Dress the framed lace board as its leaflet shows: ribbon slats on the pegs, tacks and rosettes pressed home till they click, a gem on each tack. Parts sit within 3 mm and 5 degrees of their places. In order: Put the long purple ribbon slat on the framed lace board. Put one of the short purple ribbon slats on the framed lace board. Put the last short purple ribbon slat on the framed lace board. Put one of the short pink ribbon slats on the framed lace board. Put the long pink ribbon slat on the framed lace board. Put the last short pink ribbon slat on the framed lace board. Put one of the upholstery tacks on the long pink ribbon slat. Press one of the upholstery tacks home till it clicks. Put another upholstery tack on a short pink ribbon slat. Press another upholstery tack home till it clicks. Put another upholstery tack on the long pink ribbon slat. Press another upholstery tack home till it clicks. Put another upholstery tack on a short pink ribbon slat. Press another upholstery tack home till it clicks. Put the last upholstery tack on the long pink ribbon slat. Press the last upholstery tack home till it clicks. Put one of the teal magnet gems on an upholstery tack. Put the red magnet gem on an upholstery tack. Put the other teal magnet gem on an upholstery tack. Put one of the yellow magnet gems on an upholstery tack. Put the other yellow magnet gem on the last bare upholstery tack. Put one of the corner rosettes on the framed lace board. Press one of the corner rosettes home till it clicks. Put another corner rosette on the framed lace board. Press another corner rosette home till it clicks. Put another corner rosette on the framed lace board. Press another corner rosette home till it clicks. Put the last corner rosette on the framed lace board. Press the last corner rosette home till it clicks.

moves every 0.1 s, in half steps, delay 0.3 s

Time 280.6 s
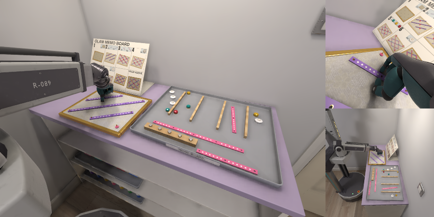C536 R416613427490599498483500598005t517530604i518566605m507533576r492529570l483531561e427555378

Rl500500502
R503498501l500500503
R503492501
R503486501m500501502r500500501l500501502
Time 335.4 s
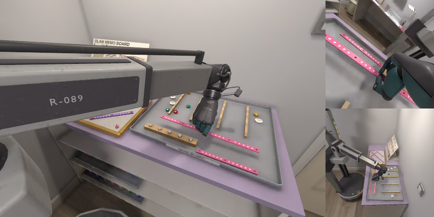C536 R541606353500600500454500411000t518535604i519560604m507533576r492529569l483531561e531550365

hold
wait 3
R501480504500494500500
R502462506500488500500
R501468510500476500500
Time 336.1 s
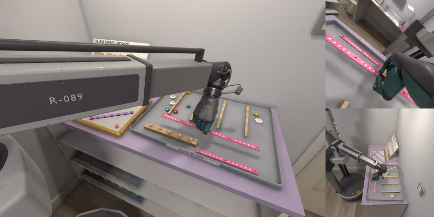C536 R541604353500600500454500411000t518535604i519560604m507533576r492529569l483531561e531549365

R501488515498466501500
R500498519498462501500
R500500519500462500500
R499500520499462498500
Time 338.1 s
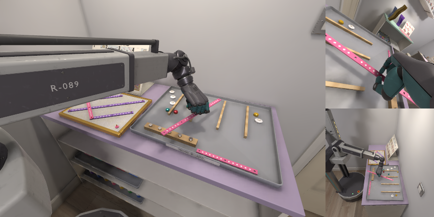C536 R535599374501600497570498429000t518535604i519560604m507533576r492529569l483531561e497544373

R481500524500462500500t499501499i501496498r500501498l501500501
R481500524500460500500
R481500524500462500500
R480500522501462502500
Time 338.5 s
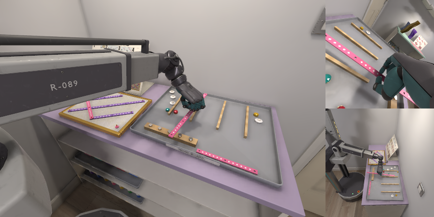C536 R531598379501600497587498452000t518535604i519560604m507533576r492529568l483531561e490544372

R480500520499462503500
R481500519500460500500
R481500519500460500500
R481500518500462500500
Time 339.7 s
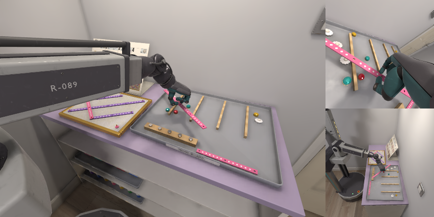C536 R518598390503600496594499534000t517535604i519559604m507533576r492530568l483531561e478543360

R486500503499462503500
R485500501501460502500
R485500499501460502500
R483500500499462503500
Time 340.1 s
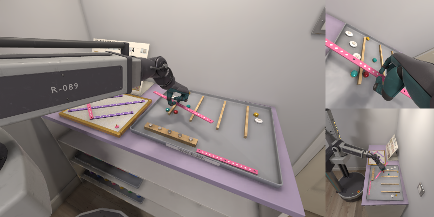C536 R515598391503600496581500559000t517535604i519559604m507533576r492530568l483531561e478542355

R482500502499462503500
R479500501499460503500
R477500502499460503500
R475500502499460503500
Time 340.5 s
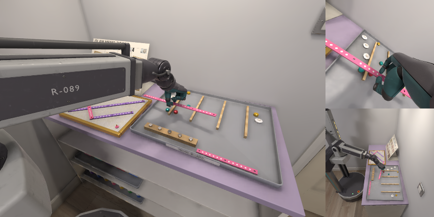C536 R511598391503600496561502579000t517535604i519559604m507533576r492530568l483531561e480542350

R472500504499462503500
R468500505499462503500
R466500506499460503500
R463500509499460503500
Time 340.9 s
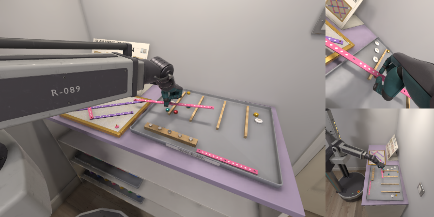C536 R506598391503600496536503593000t517535604i519559604m507533576r492530568l483531561e481541348

R461500510499462503500
R457500511499462503500
R455500512499460503500
R453500512497460503500
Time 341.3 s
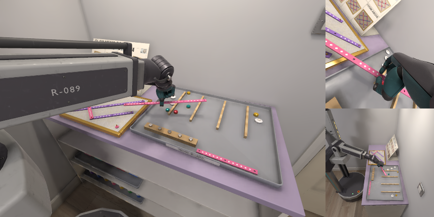C536 R498598392503600496509504599000t517535604i519559604m507533576r492530568l483531561e482541348

R451500511497462503500
R449500512497462503500
R447502513499460503500
R445502513499460503500t501501499
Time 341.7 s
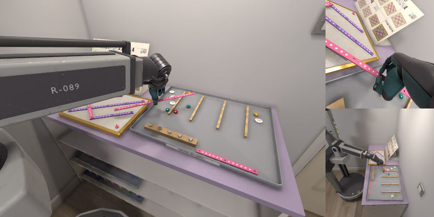C536 R489597394504600495481506598000t517535604i519559604m507533576r492530568l483531561e480541351

R448500510497464503500
R467500508497478503500
R489500504499492503500
hold
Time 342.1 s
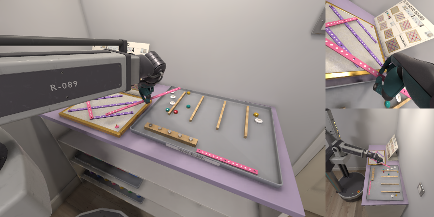C536 R477598397504600495454506589000t518535605i519559604m507533575r492530568l483531561e477541356

R502500499501500502500
hold
hold
R480500505498484501500
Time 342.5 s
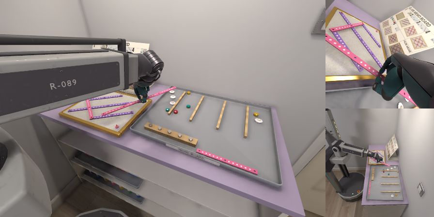C536 R474597397504600495448506585000t519535605i519559604m507533575r492530568l483531561e476541358

R456500507498468501500
R444500509499462503500
R443500508499462503500
R444500505497460503500
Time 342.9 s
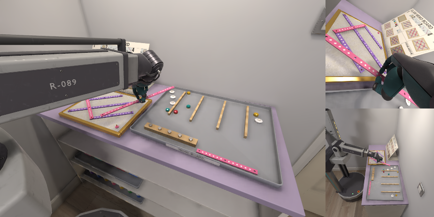C536 R471597398504600495442507581000t519535605i519559604m507533575r492530568l483531561e475541359

R446500504497460503500
R448500502498462505500
R448498502499462504500
R447498500499462503500
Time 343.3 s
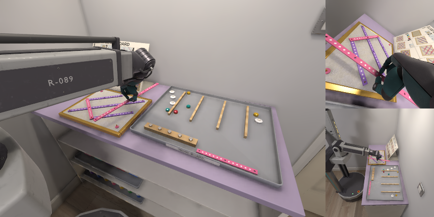C536 R459597399504600494422507562000t519535605i519559604m507533575r492530568l483531561e470541365

R451500499497462503500
R452500496497460503500
R454500495497460503500
R455498493497462503500
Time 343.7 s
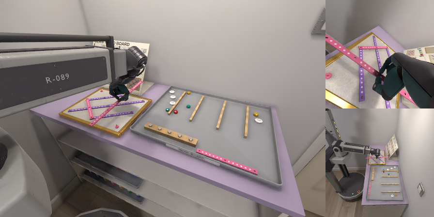C536 R448597399504600494408506538000t519535605i519559604m507533575r492530568l483531561e463541372

R457500492498462505500
R459500491498462505500
R461500491497462503500
R462498488499462503500
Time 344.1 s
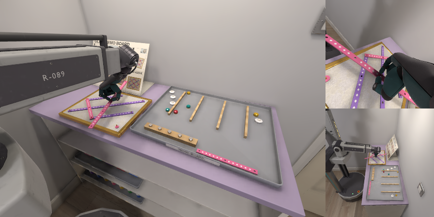C536 R438597397504600493401505510000t519535605i519559604m507533575r492530568l483531561e456541378

R466498487499462503500
R467500486497462503500
R469500485497462503500
R474500486497464503500
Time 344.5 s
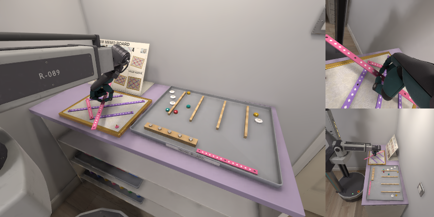C536 R429597395504600494402503482000t519535605i519559604m507533575r492530568l483531561e448542383

R480500492497470503500
R500502519499482503500
R522506549
R533510569t499502498
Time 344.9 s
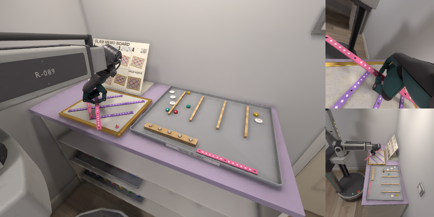C536 R423597392504600493410501457000t519535605i519559604m507533575r492530568l483531561e440542386

R534512573
R526524550500500500500
R515534524
R505526507
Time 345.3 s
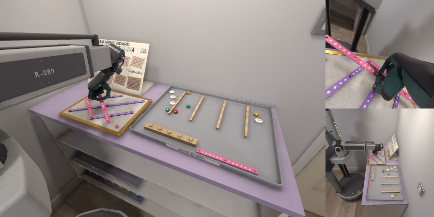C536 R426599402504600493412500452000t518535605i519559604m507533575r492530568l483531561e442544396

hold
R502500499
hold
hold
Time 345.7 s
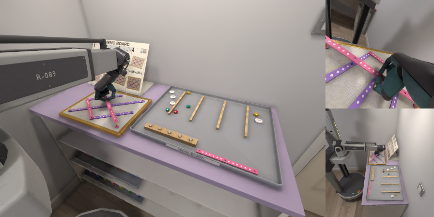C536 R429604407504600492412500452000t518535605i519559604m507533575r492530568l483531561e445549404

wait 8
R504504499
R504512499
R502516499497498499500
R500514500
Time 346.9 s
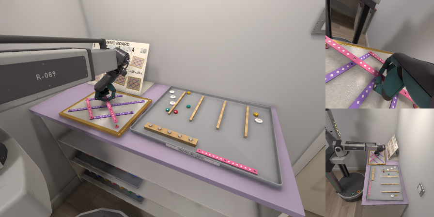C536 R429604407504600493412500452000t518535605i519559604m507533575r492530568l483531561e445549404

R502508499
hold
hold
hold
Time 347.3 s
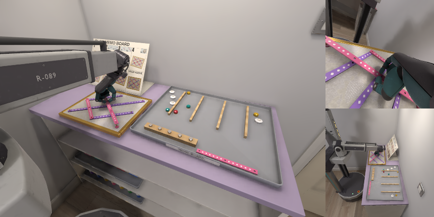C536 R429607407505600492413500451000t518535605i519559604m507533575r492530568l483531561e444551404

hold
hold
hold
hold
hold
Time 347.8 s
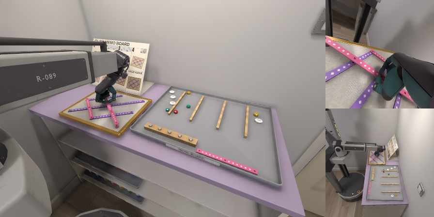C536 R429607407505600492413500451000t518535605i519559604m507533575r492530568l483531561e444551404

R500504500
R500508500
R503508501
R503506501
R502506499
R502506499
R503504501
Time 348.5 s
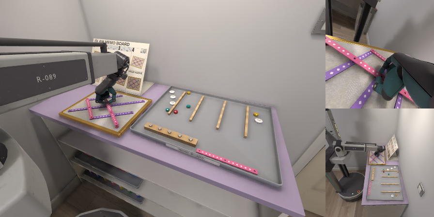C536 R429608407505600492413500451000t518535605i519559604m507533575r492530568l483531561e444552404

R503502501500502500500
hold
hold
R502502499
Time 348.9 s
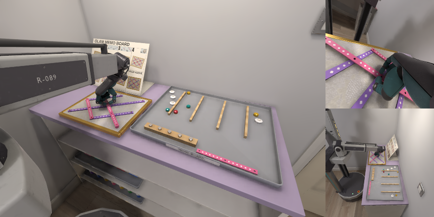C536 R429610407505600492413500451000t518535605i519559604m507533575r492530568l483531561e444553404

R502504499
R503506501
R503506501
R502506499
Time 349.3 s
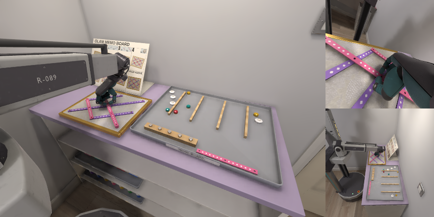C536 R429610407505600491412500452000t518535605i519559604m507533575r492530568l483531561e444554404

R502506499
hold
hold
Rt499501499i500497499r500500499
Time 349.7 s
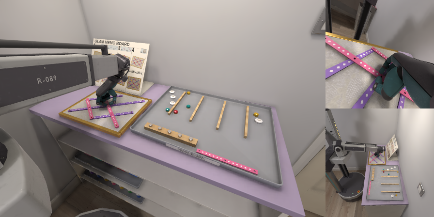C536 R429611407505600492412500452000t518535605i519559604m507533575r492530568l483531561e444555404

Ri500499500l500500501
Rt500499500i500501500r499500500l500500499
Rr499500500l500500499
Rt500498500r500500499l501500500
Ri500502501r501500500l500500501
Rt500497500i499504501
Rt500496500i499506501
Rm500500501
Ri500502500m500501503r499500503l500500504
